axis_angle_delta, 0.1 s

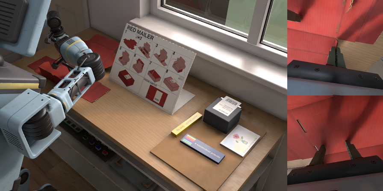R 583 57 17, 22 -2 -98, 10 100 0, 59. L 652 208 67, 10 0 -100, 11 99 1, 3. Base. Camera -374 -970 1009, 65 41 -64, 54 -84 0

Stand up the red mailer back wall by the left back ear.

right position: 0.2 -0.2 -1.6; rotation: -0.23 0.24 -0.94 0.8; gripper: 6.0
left position: -2.5 0.3 -0.5; rotation: -0.07 -0.95 -0.30 2.7; gripper: 0.3
base: 0.0 0.0 0.0
